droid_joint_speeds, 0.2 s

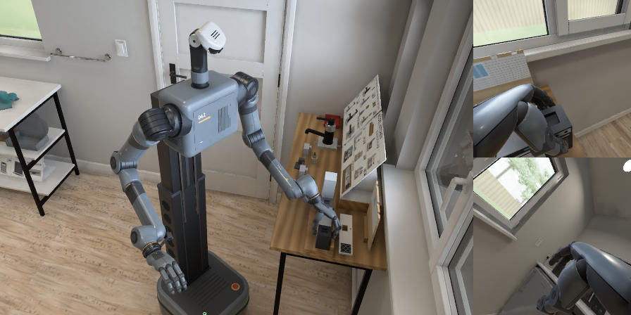R joints -42 14 8 114 -6 8 26, 401 -441 1074, 70 -13 -70, 69 -13 71, 63, tips 17 7 124, 27 86 125, 6 86 125, -16 86 121. L joints -4 16 -19 89 -6 -37 67, 562 217 940, 25 -39 -88, -87 -50 -3, 62, tips 17 -6 124, 27 -84 125, 6 -84 124, -16 -85 121. Torso joints 904. Base. Camera 1099 -912 2240, -54 58 -61, 72 69 2

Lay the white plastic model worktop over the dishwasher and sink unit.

[0.00, 0.00, 0.00, 0.00, 0.00, 0.00, 0.00, 0.34, 0.000, 0.000, 0.000, 0.000, 0.000, 0.000, 0.000, 0.000, 0.000, 0.000, 0.000, 0.000, 0.00, 0.00, 0.00, 0.00, 0.00, 0.00, 0.00, 0.34, 0.000, -0.010, 0.000, 0.000, 0.000, 0.000, 0.000, 0.000, 0.000, 0.000, 0.000, 0.000, 0.000, 0.000, 0.000, 0.00]
